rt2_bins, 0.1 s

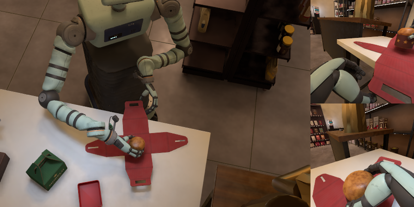R 632 -132 76, -5 76 -65, 100 7 0, 62, tips 12 2 105, 17 77 105, 3 78 105. L 427 -7 -15, 43 -64 -63, -83 -55 -1, 44, tips 13 -11 104, 18 -67 105, 4 -67 105. Base. Camera 1199 -360 1581, -42 22 -88, 40 92 4

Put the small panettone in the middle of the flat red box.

0 125 128 127 129 129 131 106 128 128 128 128 128 128 128 128 128 128 128 128 128 128 128 114 128 128 128 128 128 128 128 128 128 128 128 128
